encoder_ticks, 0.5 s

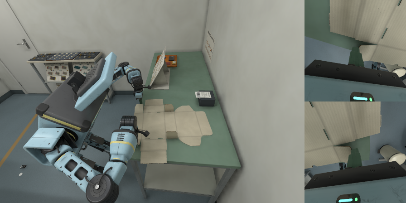R joints 123 34 -82 122 -88 97 -96, 418 -112 51, 1 -1 -100, 7 -100 1, 0. L joints 124 69 -83 133 -86 96 -112, 392 290 49, 0 1 -100, 6 -100 -1, 0. Torso joints 291. Base. Camera 622 -586 802, -12 76 -64, 99 8 -8
3449,2434,1109,3432,1050,3153,951,0,3454,2828,1108,3556,1072,3136,773,0,291,0,0,2048

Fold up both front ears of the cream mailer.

3411,2472,1092,3447,1006,3127,923,0,3410,2866,1093,3557,1026,3096,731,0,291,0,0,2048
